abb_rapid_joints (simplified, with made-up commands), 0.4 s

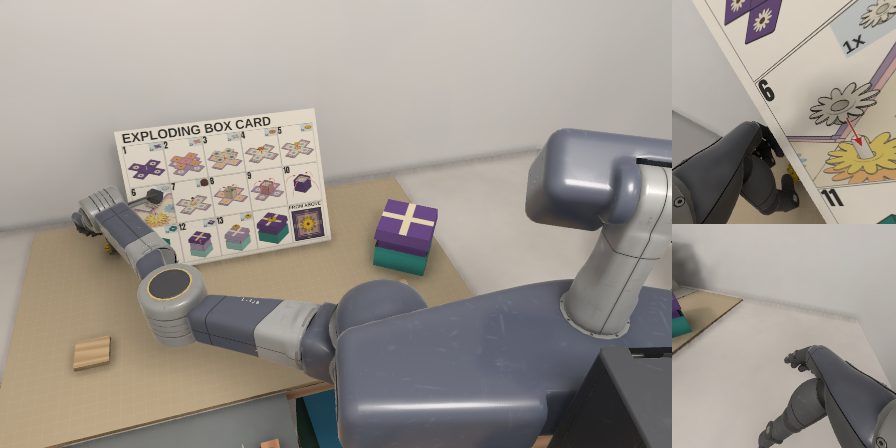R joints 63 58 -49 81 80 -84 2, 534 -313 73, -9 49 -87, 99 17 0, 96, tips 15 -13 123, 21 106 124, 4 107 125, -13 107 121, -28 104 102. L joints 64 87 -89 24 92 -41 -9, 566 740 47, 13 12 -98, -82 -55 -17, 16, tips 17 -23 106, 18 -65 107, 6 -44 74, -10 -40 66, -22 -39 59. Torso joints 462. Camera -315 293 816, 77 -4 -64, -4 -100 2
T_ROB_R: MoveAbsJ [62.7,58.4,-49.1,80.6,79.7,-84.3,1.8], v10, fine, tool0;
T_ROB_R: g_MoveTo 96.0;
T_ROB_R: Set_thumb [14.7,-12.5,122.9];
T_ROB_R: Set_index [21.3,105.9,124.1];
T_ROB_R: Set_middle [4.0,106.8,125.0];
T_ROB_R: Set_ring [-12.6,107.0,121.3];
T_ROB_R: Set_little [-28.0,104.4,102.1];
T_ROB_L: MoveAbsJ [64.0,86.7,-88.6,24.2,91.9,-40.6,-8.7], v10, fine, tool0;
T_ROB_L: g_MoveTo 15.7;
T_ROB_L: Set_thumb [16.7,-23.4,106.2];
T_ROB_L: Set_index [17.8,-64.7,107.1];
T_ROB_L: Set_middle [6.1,-43.5,73.9];
T_ROB_L: Set_ring [-9.9,-40.3,65.6];
T_ROB_L: Set_little [-21.6,-39.0,59.3];
Set_torso [462.2];

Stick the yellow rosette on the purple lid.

T_ROB_R: Set_thumb [14.8,-12.6,123.0];
T_ROB_R: Set_index [21.2,105.8,124.1];
T_ROB_R: Set_middle [4.0,106.3,124.7];
T_ROB_R: Set_ring [-12.6,106.8,121.4];
T_ROB_R: Set_little [-28.0,104.3,102.2];
T_ROB_L: MoveAbsJ [63.1,86.5,-88.4,23.2,91.8,-40.4,-8.8], v20, fine, tool0;
T_ROB_L: g_MoveTo 10.4;
T_ROB_L: Set_thumb [16.8,-28.2,105.6];
T_ROB_L: Set_index [17.5,-62.0,106.7];
T_ROB_L: Set_middle [6.1,-43.4,73.6];
T_ROB_L: Set_ring [-9.9,-40.3,65.5];
T_ROB_L: Set_little [-21.4,-38.9,59.0];
